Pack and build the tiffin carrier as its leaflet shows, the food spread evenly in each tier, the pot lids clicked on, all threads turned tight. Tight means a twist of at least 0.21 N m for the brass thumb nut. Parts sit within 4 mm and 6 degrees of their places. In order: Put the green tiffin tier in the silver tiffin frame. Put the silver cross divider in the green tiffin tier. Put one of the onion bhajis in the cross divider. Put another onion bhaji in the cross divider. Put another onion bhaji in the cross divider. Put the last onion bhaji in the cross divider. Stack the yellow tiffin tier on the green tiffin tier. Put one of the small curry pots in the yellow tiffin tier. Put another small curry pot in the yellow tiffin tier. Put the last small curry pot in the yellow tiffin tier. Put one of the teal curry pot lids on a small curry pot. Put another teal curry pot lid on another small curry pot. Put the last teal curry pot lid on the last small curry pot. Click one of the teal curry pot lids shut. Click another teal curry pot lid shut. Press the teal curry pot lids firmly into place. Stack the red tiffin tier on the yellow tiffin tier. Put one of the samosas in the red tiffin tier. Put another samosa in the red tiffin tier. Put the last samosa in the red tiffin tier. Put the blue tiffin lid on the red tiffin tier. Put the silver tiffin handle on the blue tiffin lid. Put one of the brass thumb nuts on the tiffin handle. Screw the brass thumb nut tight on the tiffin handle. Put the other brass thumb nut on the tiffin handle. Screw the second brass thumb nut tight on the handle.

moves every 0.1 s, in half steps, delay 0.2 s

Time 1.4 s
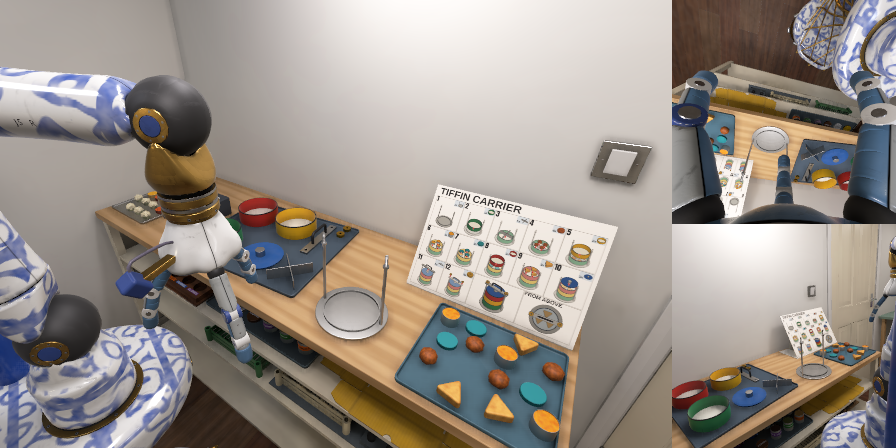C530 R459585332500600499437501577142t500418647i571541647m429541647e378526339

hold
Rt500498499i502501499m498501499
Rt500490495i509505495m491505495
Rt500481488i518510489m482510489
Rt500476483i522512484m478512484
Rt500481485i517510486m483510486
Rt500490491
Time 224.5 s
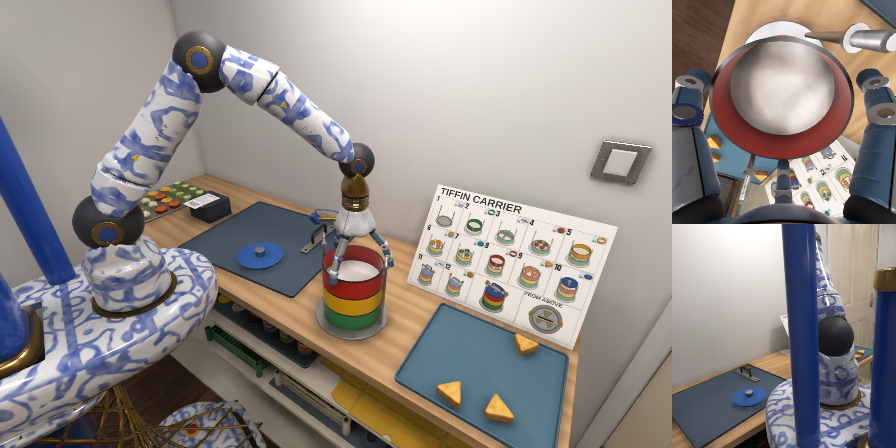C530 R509624414500600499555500584142t500414644i575543644m425542644e441515408

R500486500
Rm501501500
hold
R500496500
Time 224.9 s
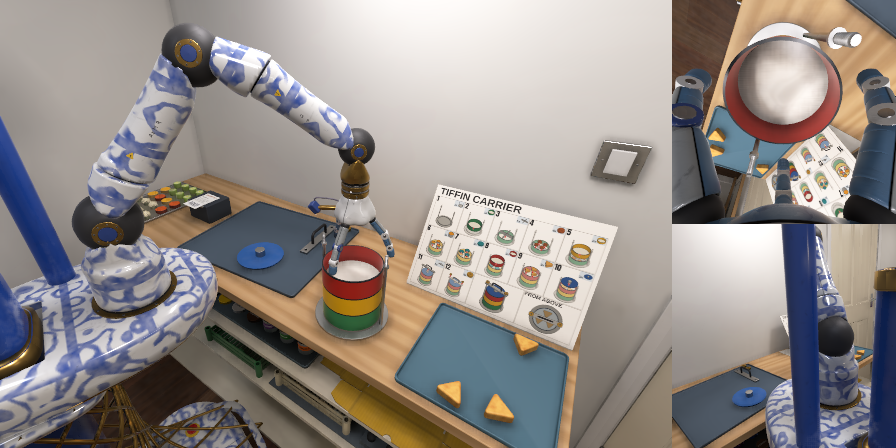C530 R509618414500600499555500583142t500414644i575543644m425542644e439514407

R500476500
R500452500
R498436501
R500436500
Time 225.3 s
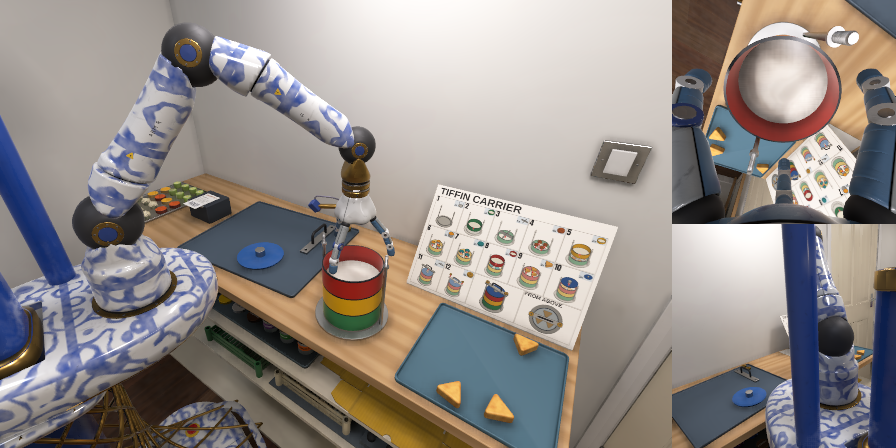C530 R510615414500600499555500583142t500414644i575543644m426543644e437513406

R500458500
R500484500
hold
hold
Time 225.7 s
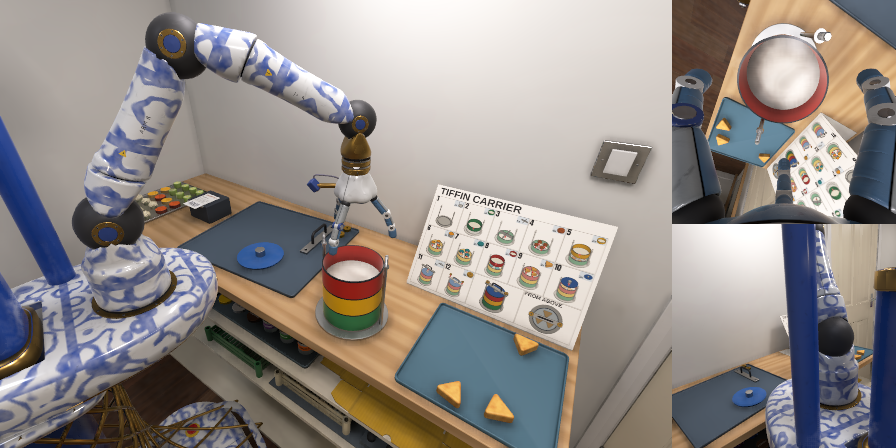C530 R509604414500600499555500583142t500414644i575543644m426543644e434510405

hold
hold
B501495500
B504487500
B507477500
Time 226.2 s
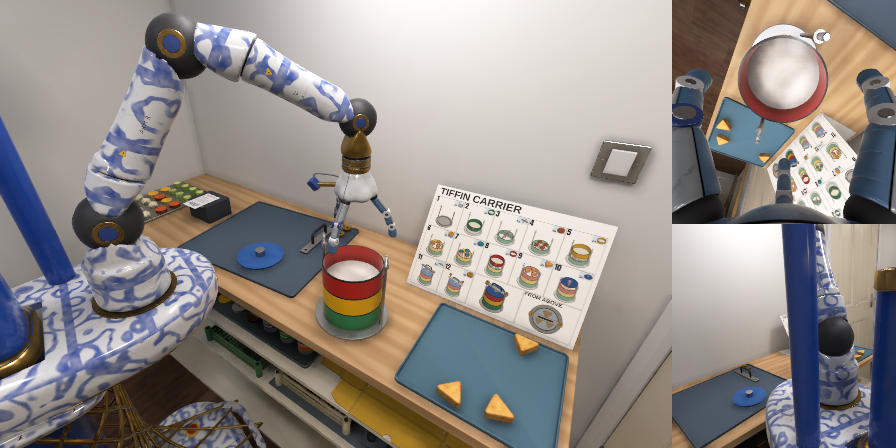C530 R509604414500600499555501583142t500414644i575543644m426543644e435510405

B509467500
B511458500
B513451500
B516444500
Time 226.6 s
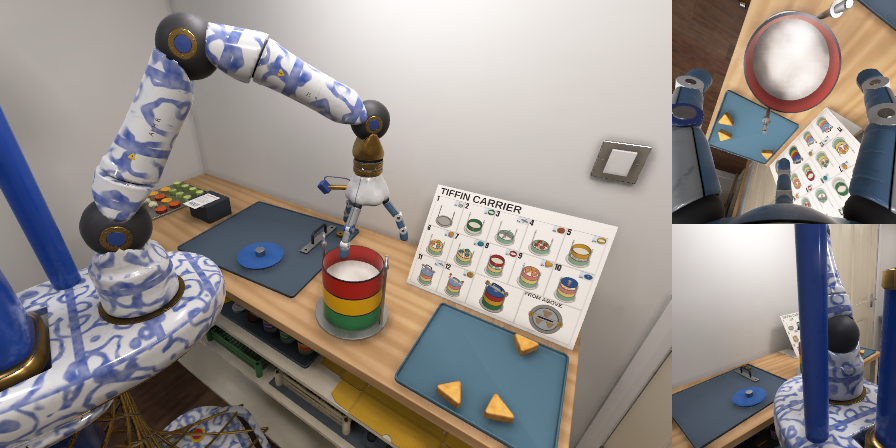C530 R519604408500600499555501583142t500414644i575543644m426543644e445510397

B517438500
B518435499
B519432499
B519431500
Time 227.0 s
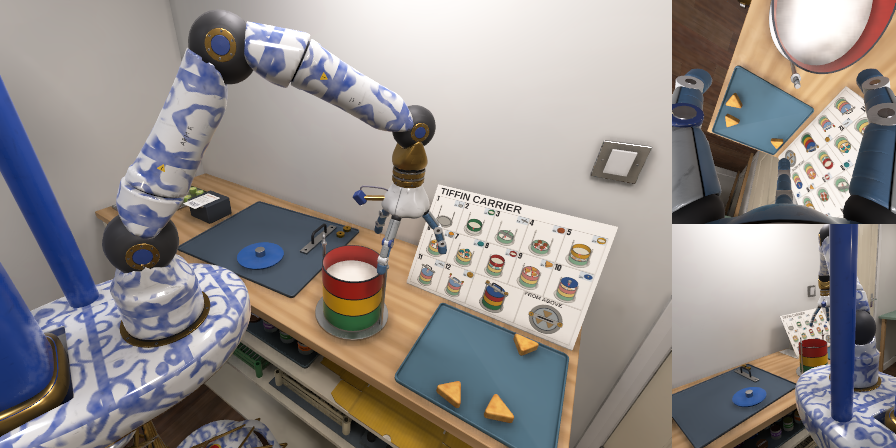C530 R539604393500600499555501583142t500414644i575543644m426543644e466510382

B519431500
B518434500
B518437500
B516442500
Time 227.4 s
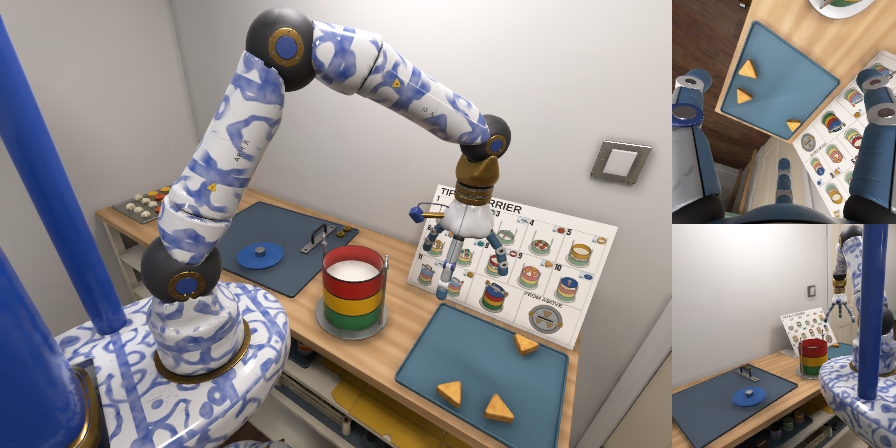C530 R560604378500600499555501583142t500414644i575543644m426543644e485510369

B514449499
B512457500
B510464500
B507474500
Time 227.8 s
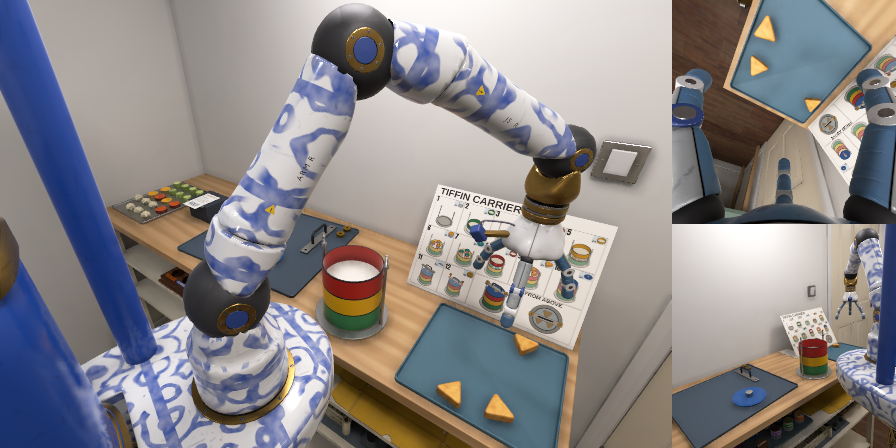C530 R581604363500600499555501583142t500414644i575543644m426543644e505510354

B505484500
hold
hold
hold
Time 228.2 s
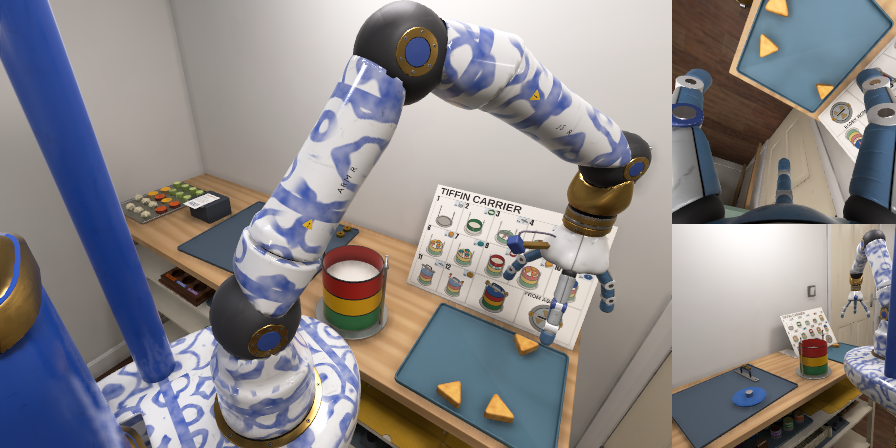C530 R590604356500600499555501583142t500414644i575543644m426543644e515510347

hold
hold
hold
R496498499t500501501i499500501m499500500
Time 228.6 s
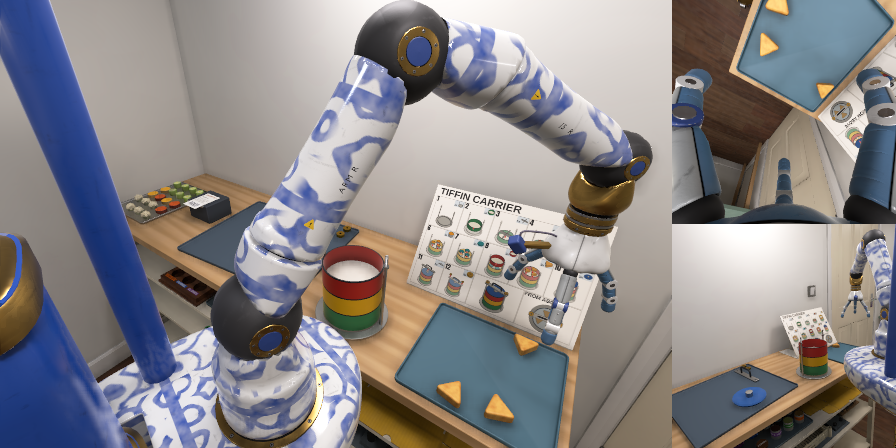C530 R591604356500600499555501583142t500414644i575543644m426543644e515510347

R476488496497504503500t500507503i494497503m504497503
R450480493493510506500t500512502i489494502m509494502
R422494489491514511500t500512501i488493501m511494502
R404522486487518514500t500507500i490494500m510495501
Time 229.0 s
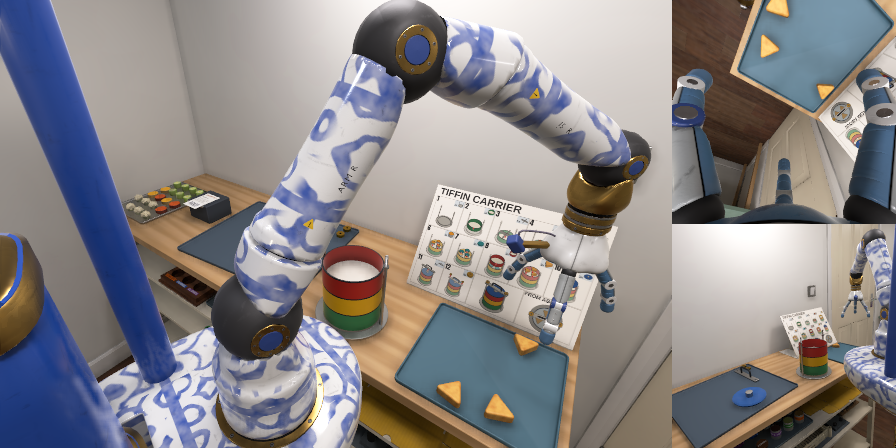C530 R587603355499600498557503582142t500417646i572542646m427542645e511508346

R402552486487518514500i490494500m510495500
R411570488487516512500t500506500i489494500m510494500
R426584488488514510500t500507500i489494500m510494500
R439596490490512507500t500508500i490494500m510494500
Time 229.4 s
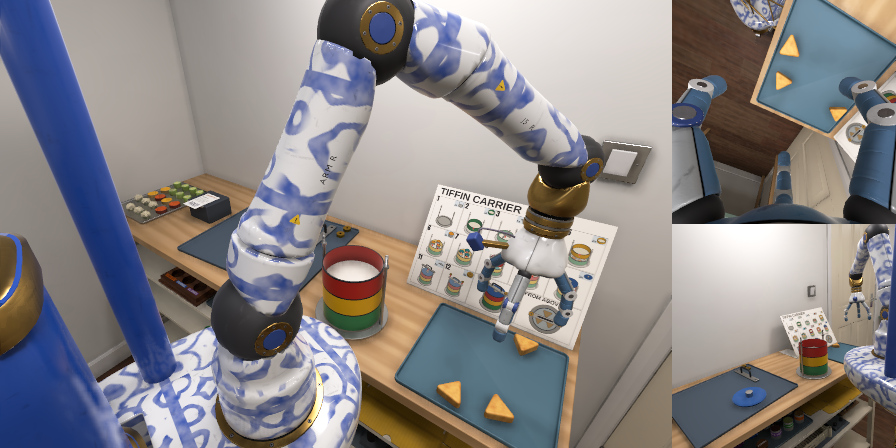C530 R568609353490599491566514574123t500427647i558534647m440535647e505505346

R452604493493510506500t500508500i489493500m510494500
R463606494495508505500t500508500i489493500m510494500
R473606493495504504500t500508500i491495500m510494500
R480600497496502501500t500509500i496497500m504497500
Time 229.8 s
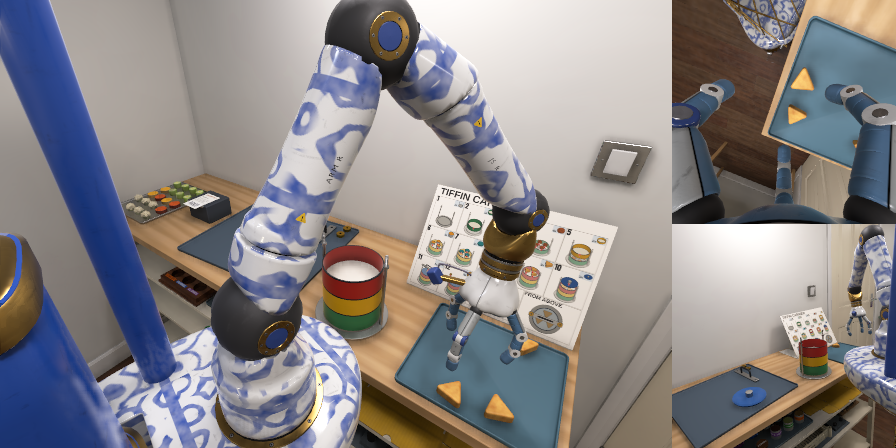C530 R557627351485598485570521568101t500436647i547527646m451529647e509508350

R489580499t500509500i497498500m504497500
R496558499t500510500m504498500
R499530498t500509500
R499510498t500501500i496498500m505497500
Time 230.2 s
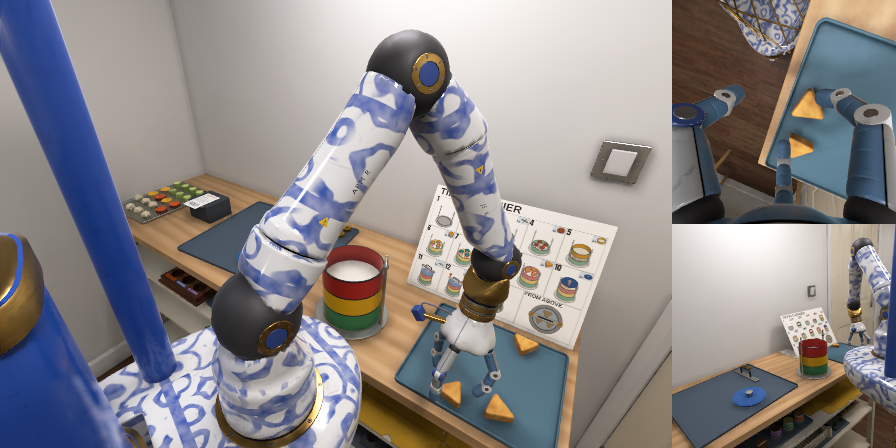C530 R552649350482597483571525565080t500448647i539522646m459523647e522519358

Rt500505499i490495498m510494498
Rt500501500i499500500m501499500
Rt500503500i503502500m498502500
Rm495503501
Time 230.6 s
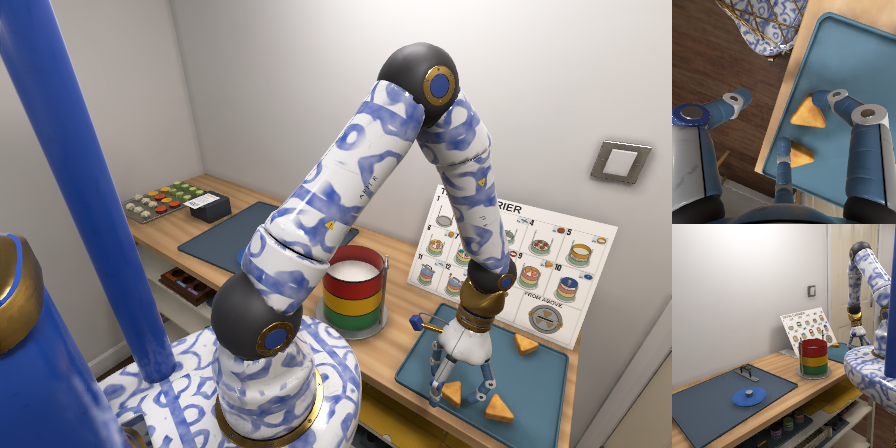C530 R552652350482597484571524566066t500454646i533519646m466519646e523520358

hold
R502500499
hold
hold
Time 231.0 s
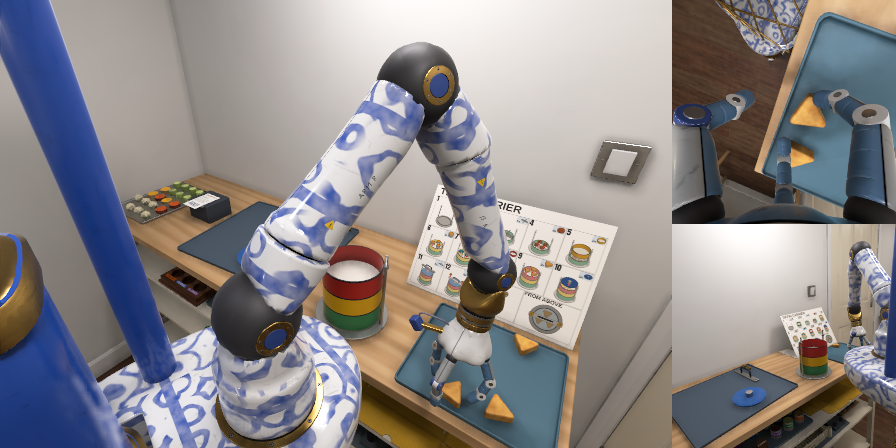C530 R552652350483597484571524566071t500456647i538522646m463522647e523520358

hold
Rt500506502m499501500
hold
Rt500512499
Rt500515496i501500500m499500500
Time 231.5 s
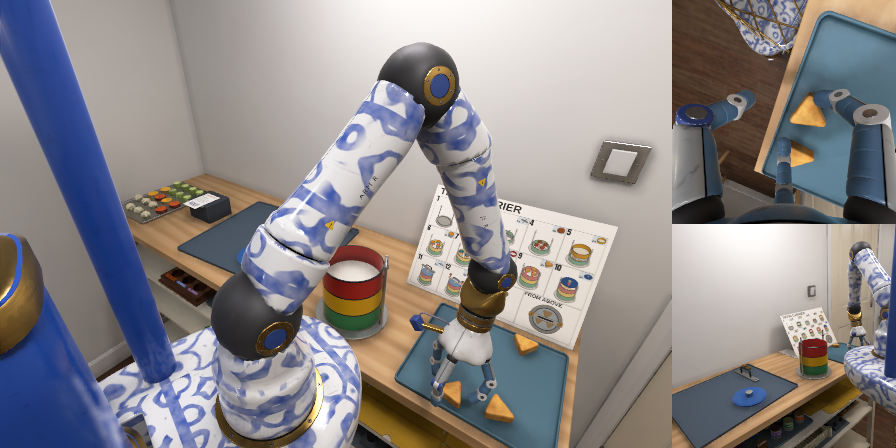C530 R552652350483597484571524566069t500460648i538522646m462522647e523520358

Rt500515495m499500500
Rt500514495
Rt500511496
Rt500510497
